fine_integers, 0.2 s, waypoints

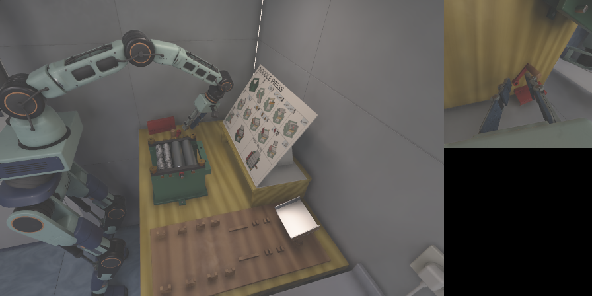R 541 168 83, -50 22 -84, -80 -50 35, 38. Base. Camera 403 -780 700, 24 75 -62, 96 -28 4
54131,16804,8293,25066,-15373,-8685,3841,0,0,0

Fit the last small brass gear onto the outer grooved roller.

55030,22564,5608,28105,-15477,-12316,3841,-1,41,0
